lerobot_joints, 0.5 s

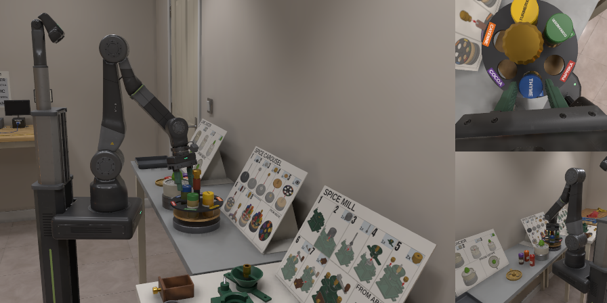R joints -6 12 124 -15 36 60, 367 -66 139, 15 -14 -98, -68 -73 0, 49. Torso joints 491. Camera 474 -1651 641, 3 97 -22, 100 -3 2
{"j1.pos": -5.9, "j2.pos": 12.3, "j3.pos": 124.2, "j4.pos": -14.9, "j5.pos": 36.3, "j6.pos": 60.3, "grip.pos": 45, "t1.pos": 491.2}

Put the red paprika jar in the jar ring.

{"j1.pos": -12.5, "j2.pos": 3.5, "j3.pos": 120.3, "j4.pos": -12.4, "j5.pos": 50.0, "j6.pos": 61.5, "grip.pos": 51, "t1.pos": 491.2}
